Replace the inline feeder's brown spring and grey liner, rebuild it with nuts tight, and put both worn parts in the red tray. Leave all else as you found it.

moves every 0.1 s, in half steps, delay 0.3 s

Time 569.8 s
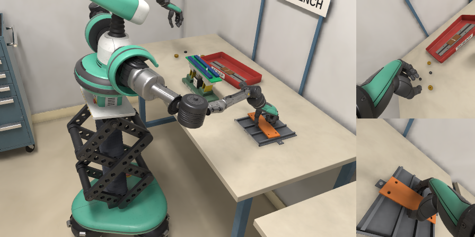C536 R602718548500600500595500532051t516513624i523578625m507579625r491540560l479539554e517657482 L500668717500600501409501459022t514471624i521435625m504435625r487434621l472432609e397644702

R497454503
R492440507
R482422521500498500500r500501499l500501499
R470414534e502474499
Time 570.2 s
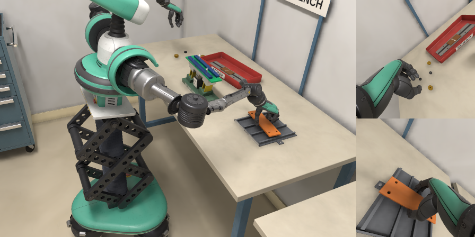C536 R602715548500600500595500532051t516513624i523578625m507579625r490541557l479540552e517657482 L500668717500600501409501459022t514471624i521435625m504435625r487434621l472432609e397644702

R458414549500498500500e506476504
R451424558500498500500
R445434565
R443438570500498500500
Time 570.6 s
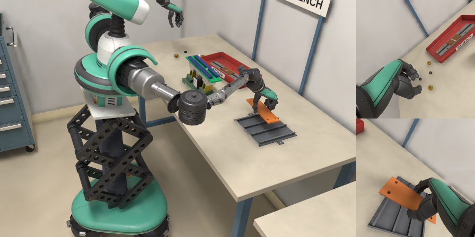C536 R597699553500600500594500533051t516513624i523578625m507579625r490542556l478541551e517653481 L500668717500600501409501459022t514471624i521435625m504435625r487434621l472432609e397644702

R439446571500496500500
R436450575
R435456577499496503500
R435458579e532486546
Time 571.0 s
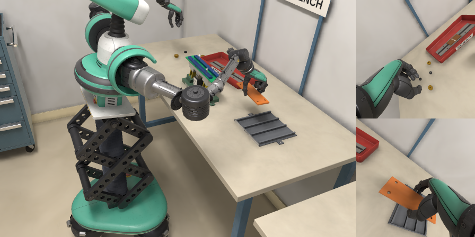C536 R586685567501600500594499534051t516513624i523578625m507579625r490542556l478541551e519650484 L500668717500600501409501459022t514471624i521435625m504435625r487434621l472432609e397644702

R435462579500496500500e531482550
R433466580e530480557
R432468581
R432470581501498502500
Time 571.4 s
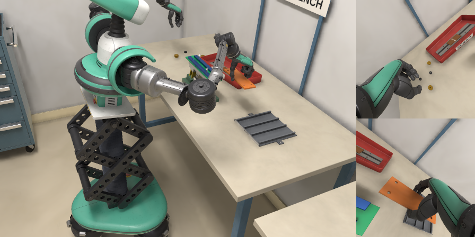C536 R573676582500600499593500536051t516513624i523578625m507579625r490542556l478541551e525648492 L500668717500600501409501459022t514471624i521435625m504435625r487434621l472432609e397644702

R432478581501496502500
R432480582500496500500
R432484582500496500500e518478579
R430488581
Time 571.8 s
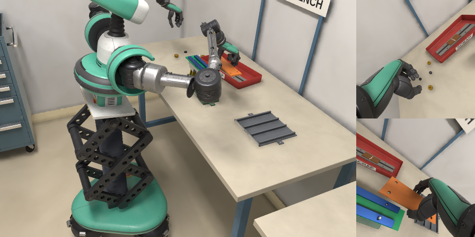C536 R558670599500600500593500538051t516513624i523578625m507579625r490542556l478541551e531645505 L500668717500600501409500459022t514471624i521435625m504435625r487434621l472432609e397644701

R433500578500496500500
R441510571
R462522546
R482528520
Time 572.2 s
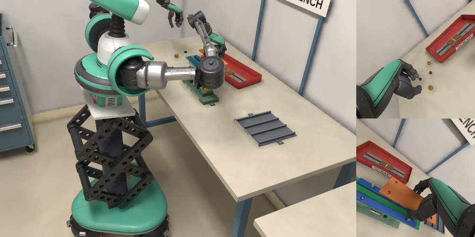C536 R544668616500600499592500540051t516513624i523578625m507579625r490542556l478541551e535641522 L500668717500600501409501459022t514471624i521435625m504435625r487434621l472432609e397644702

R495526504
R500516500
R500506500
hold
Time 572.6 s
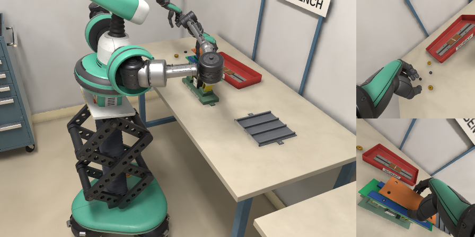C536 R537672624501600499591500541051t516513624i523578625m507579625r490542556l478541551e536642533 L500668718500600501409501459022t514471624i521435625m504435625r487434621l472432609e397644702

hold
hold
hold
R495500493
